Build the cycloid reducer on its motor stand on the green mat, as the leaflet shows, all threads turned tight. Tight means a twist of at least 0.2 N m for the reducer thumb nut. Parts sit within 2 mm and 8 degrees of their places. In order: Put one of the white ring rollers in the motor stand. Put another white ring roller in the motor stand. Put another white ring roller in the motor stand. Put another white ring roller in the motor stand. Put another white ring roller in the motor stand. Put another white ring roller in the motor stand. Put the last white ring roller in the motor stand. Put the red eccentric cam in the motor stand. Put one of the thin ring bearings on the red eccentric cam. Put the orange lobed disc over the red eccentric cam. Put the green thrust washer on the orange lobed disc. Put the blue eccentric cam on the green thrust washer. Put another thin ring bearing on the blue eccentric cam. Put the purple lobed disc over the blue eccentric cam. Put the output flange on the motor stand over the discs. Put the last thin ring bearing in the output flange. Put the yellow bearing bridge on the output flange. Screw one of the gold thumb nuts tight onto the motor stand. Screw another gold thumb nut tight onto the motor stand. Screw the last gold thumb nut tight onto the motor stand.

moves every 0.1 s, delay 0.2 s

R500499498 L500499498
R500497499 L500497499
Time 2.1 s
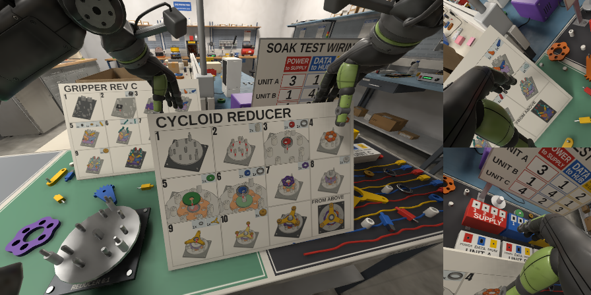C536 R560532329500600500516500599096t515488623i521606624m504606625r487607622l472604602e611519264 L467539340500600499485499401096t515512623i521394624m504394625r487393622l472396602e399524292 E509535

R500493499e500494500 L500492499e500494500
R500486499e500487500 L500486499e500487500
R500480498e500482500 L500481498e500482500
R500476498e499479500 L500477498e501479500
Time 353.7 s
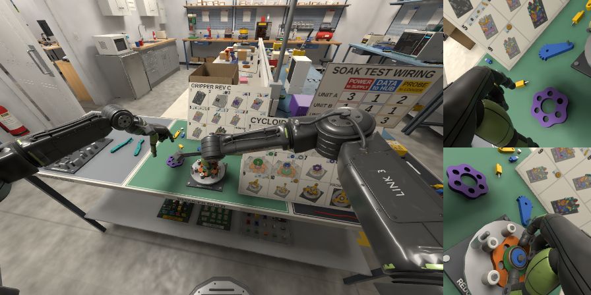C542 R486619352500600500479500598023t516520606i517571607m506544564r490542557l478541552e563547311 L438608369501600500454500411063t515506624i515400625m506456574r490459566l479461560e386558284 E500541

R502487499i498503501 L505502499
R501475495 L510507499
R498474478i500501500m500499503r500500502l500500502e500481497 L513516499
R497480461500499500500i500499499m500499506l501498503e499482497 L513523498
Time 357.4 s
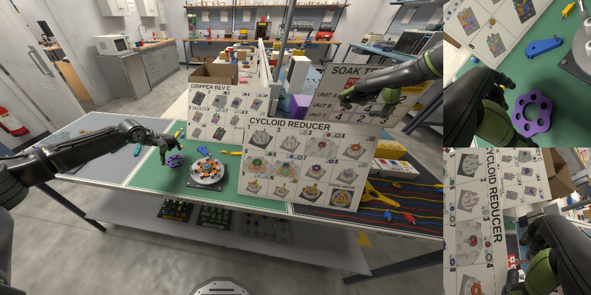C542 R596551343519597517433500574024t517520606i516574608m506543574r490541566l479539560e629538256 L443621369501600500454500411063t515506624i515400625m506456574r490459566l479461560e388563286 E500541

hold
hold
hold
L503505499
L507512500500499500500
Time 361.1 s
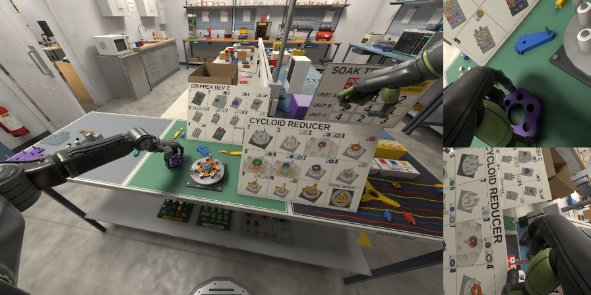C542 R595551343519597517433500574024t517520606i516574608m506543574r490541566l479539560e629538256 L446629369500600499454500411050t514499624i516413621m506456564r490459557l478459552e390567288 E500541

L499485499
L500482499
L500479499
L500475499
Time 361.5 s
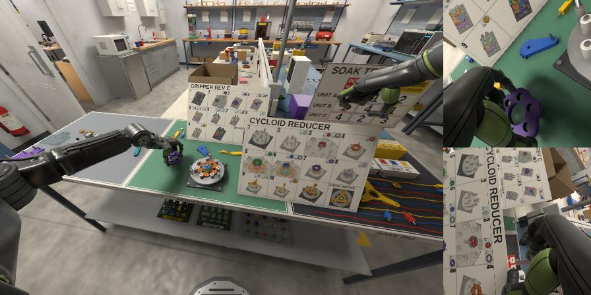C542 R595551343519597517433500574024t517520606i516574608m506543574r490541566l479539560e629538256 L446624369501600500454500411050t515499624i516412621m506455562r490458556l478458551e390565288 E500541

L500478499
hold
L499497499
hold
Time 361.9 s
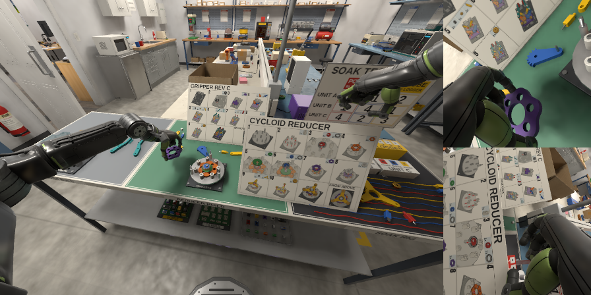C542 R595551343519597517433500574024t517520606i516574608m506543574r490541566l479539560e629538256 L446615369501600500454500411050t515498624i516412621m506455562r490458556l478458551e389562287 E500541

hold
hold
L499489498
L501480498
L511476493500504501500
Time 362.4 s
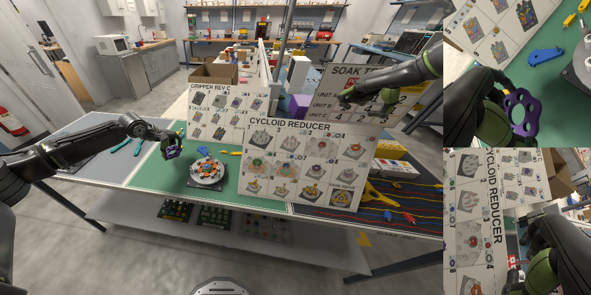C542 R595551343519597517433500574024t517520606i516574608m506543574r490541566l479539560e629538256 L446615369500600500454500411050t515498624i516412621m506455562r490458556l478458551e389561287 E500541

L522478487500509502500e504488505
L531485482501514503500t501484500i500515499r499499500
L537493479501516503500
L539498478500517503500
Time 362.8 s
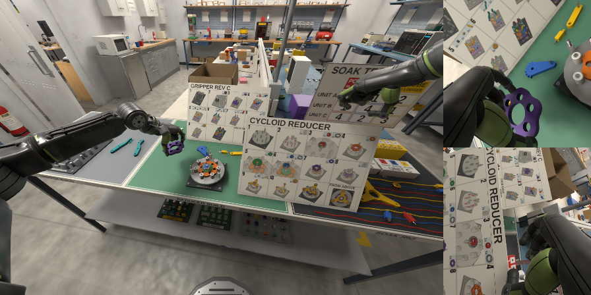C542 R595551343519597517433500574024t517520606i516574608m506543574r490541566l479539560e629538256 L452605366499600500446500416050t515498624i516412621m506455562r490458556l478458551e390557288 E500541

L539499478500517503500
L539499478501517502500
L538500478501517502500e515499513
L535504479501516502500e515499512
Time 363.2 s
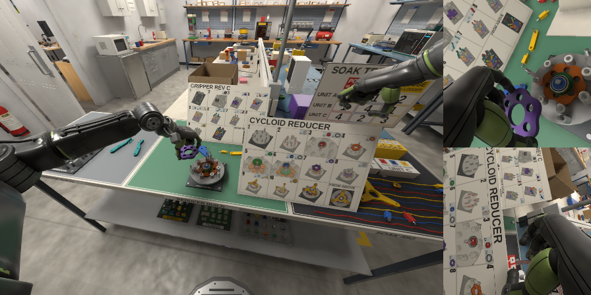C542 R595551343519597517433500574024t517520606i516574608m506543574r490541566l479539560e629538256 L470605357494600502427497432050t515499624i514413621m506455562r490457556l478458551e394557292 E500541

L530509482501514502500e515501511
L518515488501508501500e509507506
L506516495500503500500
L500510498
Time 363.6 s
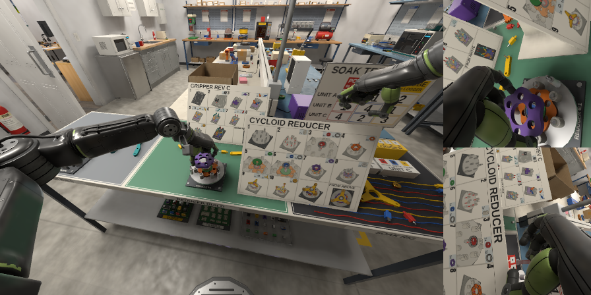C542 R595551343519597517433500574024t517520606i516574608m506543574r490541566l479539560e629538256 L484608349491599505413495450048t515498624i514414621m506455562r490457556l478458551e401556298 E500541

hold
L499499499
hold
L498497499
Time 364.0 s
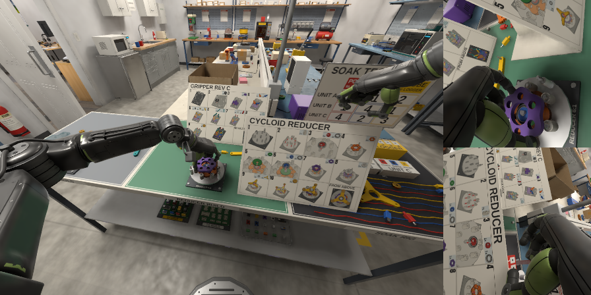C542 R595551343519597517433500574024t517520606i516574608m506543574r490541566l479539560e629538256 L485612348492600505413495451048t515498624i514414621m506455562r490457556l478458551e402559298 E500541

L494488500
L486480501501500500500
L470482502
R498498498 L455489504501500500500t499485500i502514498
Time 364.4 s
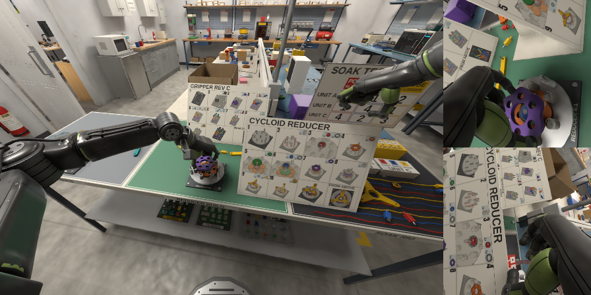C542 R595552343519597517433500574024t517520606i516574608m506543574r490541566l479539560e629538256 L483609349492600505413495451048t515498624i514414621m506455562r490457556l478458551e401559298 E500541

L448495505502500501500
L447499505e475499477
L449508505501500501500
L455517505501500501500
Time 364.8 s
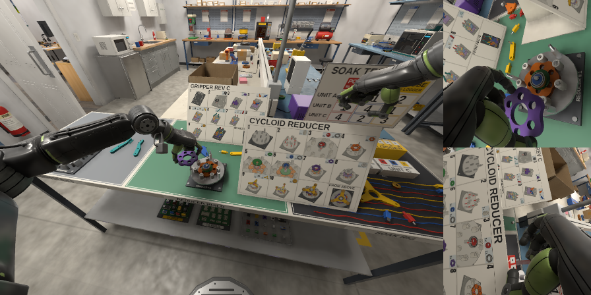C542 R595551343519597517433500574024t517520606i516574608m506543574r490541566l479539560e629538256 L464605351491599508413496451048t514498624i515414621m506455562r490457556l478458551e391558290 E500541

L470530503
L484540502501500500500
L493539500
L498529499
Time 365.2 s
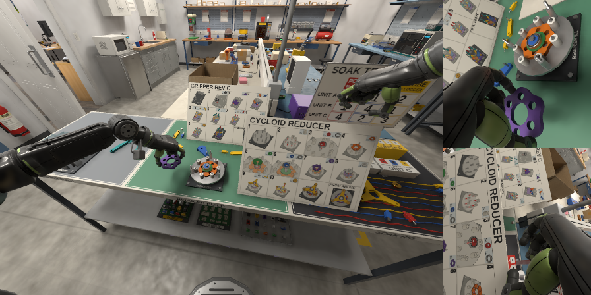C542 R595551343519597517433500574024t517520606i516574608m506543574r490541566l479539560e629537257 L448615353490599509413496451048t514498624i515414621m506455562r490457556l478458551e384560282 E500541

L500519499t502484500i501513499
L501511499e502502502
L500506499e501500501
L500503499e501501501
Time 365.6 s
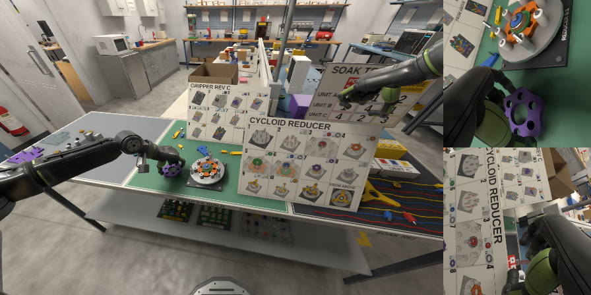C542 R595551343519597517433500574024t517520606i516574608m506543574r490541566l479539560e629537256 L447627353490599509413496451048t514498624i515414621m506455562r490457556l478458551e384566281 E500541

L500503499e501501501
L500502499
L499500499
hold
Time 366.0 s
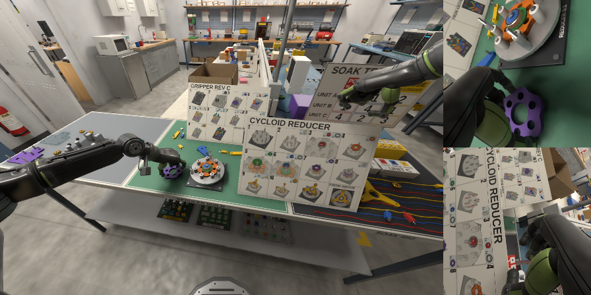C542 R595551343519597517433500574024t517520606i516574608m506543574r490541566l479539560e629538256 L447629353490599509413496451048t515498624i515414621m506455562r490457556l478458551e384567281 E500541

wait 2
Lt500492501i500507500
L500500499t499500500i500501500
Lt502502501i500498504
Lt502504500i500497504
Lt502509500i500488504m500501503r500501502l500501501
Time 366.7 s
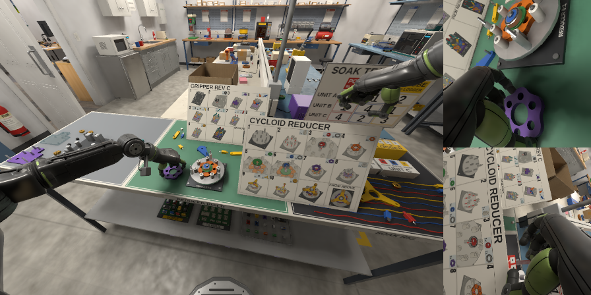C542 R595551343519597517433500574024t517520606i516574608m506543574r490541566l479539560e629538256 L447630353490599509413496451050t514499624i515413621m506455562r490457556l478458551e384567281 E500541

Lt501511498i501485501m500502507r500500504l500500503
Lt499506499i501485499m500501509r500501504l500501503
Lt499501500i502492498m500501507r500502507l501502506
Lm500499505
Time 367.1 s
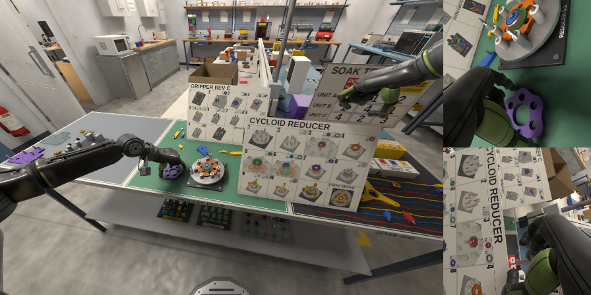C542 R595551343519597517433500574024t517520606i516574608m506543574r490541566l479539560e629538257 L447629353491599510413497451066t517509624i515401625m506457567r490458559l478459553e384567281 E500541

Li501499500l501500503
Li500502500m500499502r500500502l500500502
Li500505501m500500501
Li500506501
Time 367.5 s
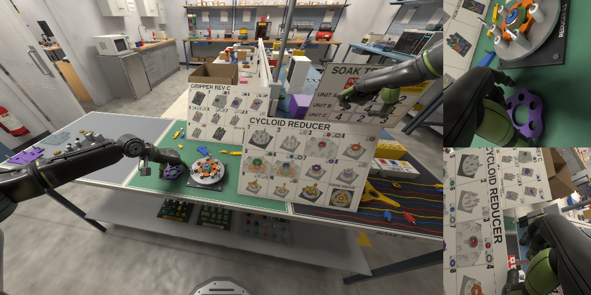C542 R595551343519597517433500574024t517520606i516574608m506543574r490541566l479539560e629538257 L447629353491599510413496451068t515509624i516395624m506456573r490460565l478460558e384567281 E500541

Li500507502
L498499499498500499500i500508503l501500501
L497498499496500497500i500510503
L498497500494500495500i501510502
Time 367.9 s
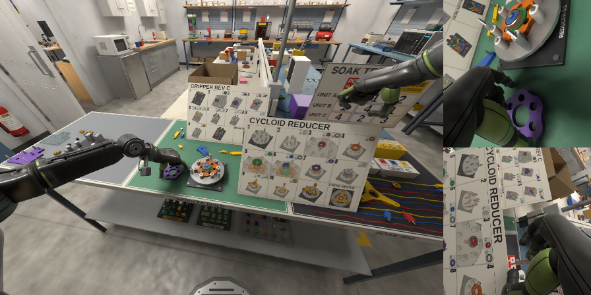C542 R595551343519597517433500574024t517520606i516574608m506543574r490541566l479539560e629538257 L447629353491599509413497451067t515509624i515399624m506456574r490460566l478461559e384567281 E500541

L498496500494500493500
L499496500495500494500i500502500
Li499492499
Li499489498
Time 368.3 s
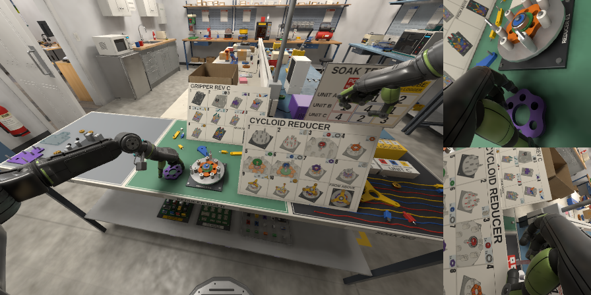C542 R595551343519597517433500574024t517520606i516574608m506543574r490541566l479539560e629538256 L447628353499600501413500451061t515509624i516410627m506456574r490460566l479461560e385568281 E500541

hold
Li500496499
hold
Lt500501500i500496499
Lt500502499i500497499
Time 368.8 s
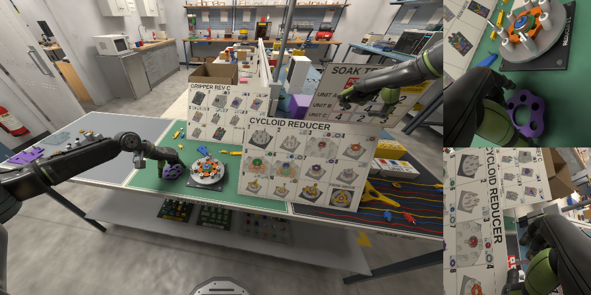C542 R595551343519597517433500574024t517520606i516574608m506543574r490541566l479539560e629538256 L447628353500600500413500451066t515509624i515400626m506456574r490460566l479461560e385568281 E500541

Lt500503499i500497499
Li500497499
hold
hold
hold
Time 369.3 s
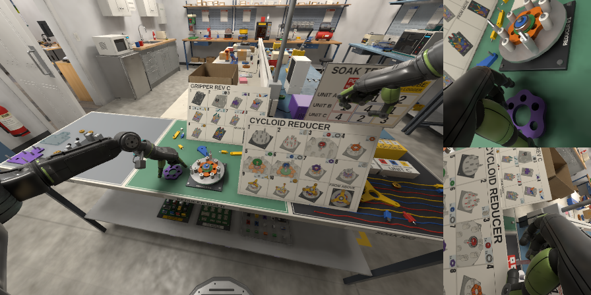C542 R595551343519597517433500574024t517520606i516574608m506543574r490541566l479539560e629538256 L447628353500600500413500451070t515511623i515396624m506456574r490460566l479461560e385568281 E500541

hold
L499500498500496500500t500494501i500504501
L500500497500492500500
L500499496500491500500i500504501
L500500495500491500500i500502501
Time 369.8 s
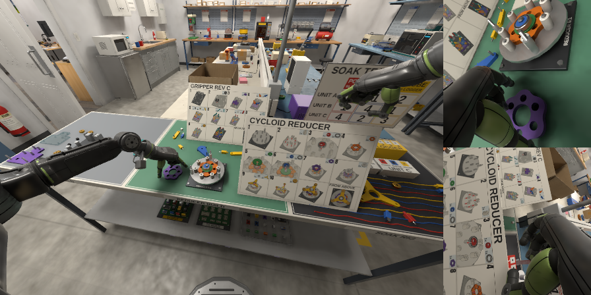C542 R595551343519597517433500574024t517520606i516574608m506543574r490541566l479539560e629538256 L447628353500600500414500449070t515511623i515395624m506456574r490460566l479461560e384568281 E500541

L500502496501493500500
L500503498501496500500
L500502499i500501500
hold
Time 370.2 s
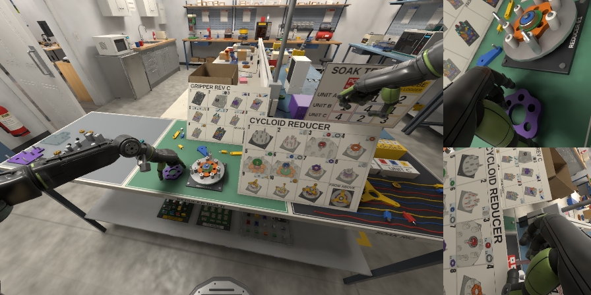C542 R595551343519597517433500574024t517520606i516574608m506543574r490541566l479539560e629538257 L447629351500600500421500439063t515506624i515399625m506456574r490460566l479461560e383567279 E500541

hold
L499500499
Lt500493501i500506500
hold
hold
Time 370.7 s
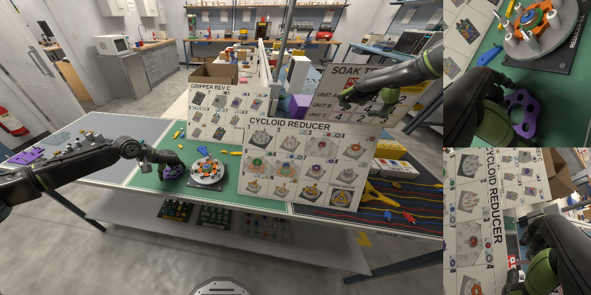C542 R595551343519597517433500574024t517520606i516574608m506543574r490541566l479539560e629538257 L447630352500600500422500438061t515505624i515403625m506456574r490460566l479461560e383567279 E500541

Li500505500
Lt500495500i500506500
Li500506500
Lt500501500i500506500
Lt500501500i500507500
Li500507500
Li500507500
Lt500496501i500505501
Lt500489501i501509500m500500498r500500499l500500498
Lt500483501i501514500m500500497r500500497
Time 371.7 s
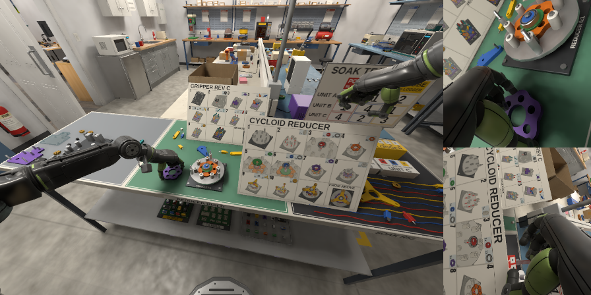C542 R595551343519597517433500574024t517520606i516574608m506543574r490541566l479539560e629538257 L447629352500600501422501438053t515503624i515413625m506456574r490460566l479461560e383567279 E500541

Lt500483501i501516499m500500497l501500497
Lt501483501m500500497r500500497
Lt501484501i501516499m500500497r500500497l501499498
Lm500500497l500500498
Lm500500497r500500497l500500498
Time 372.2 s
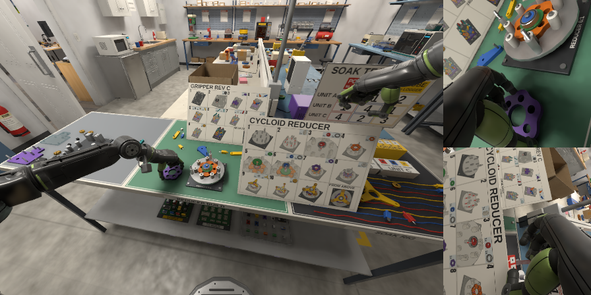C542 R595551343519597517433500574024t517520606i516574608m506543574r490541566l479539560e629538257 L447629352500600500422500438051t515501625i515414625m506456570r490460562l479460557e383567279 E500541

Lm500500497l500500498
Lm500500497r500499497l500499498
hold
Lm500500497r500499498l500499498
L499500499
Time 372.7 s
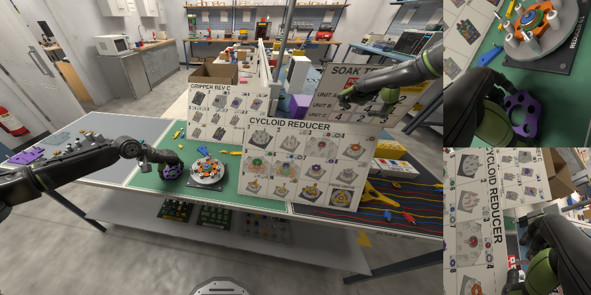C542 R595551343519597517433500574024t517520606i516574608m506543574r490541566l479539560e629538257 L447629352500600500422500438051t515501625i515414625m506456565r490459559l478460553e383567279 E500541

L499498499
L499496499m500499499r500499499l500499499
L499492499
L500485499
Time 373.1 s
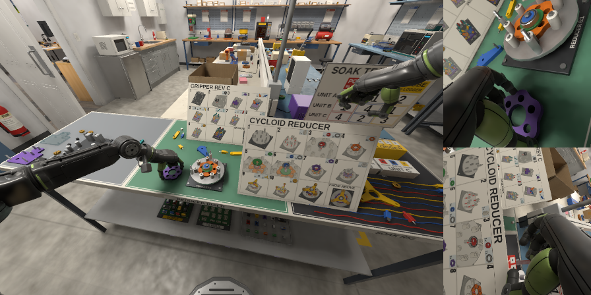C542 R595551343519597517433500574024t517520606i516574608m506543574r490541566l479539560e629538257 L447629351500600500422500438051t515501625i515414625m506456563r490459557l478459552e383567279 E500541

L500479499r500499499
L500472498e499487501
L500466499
L502463499
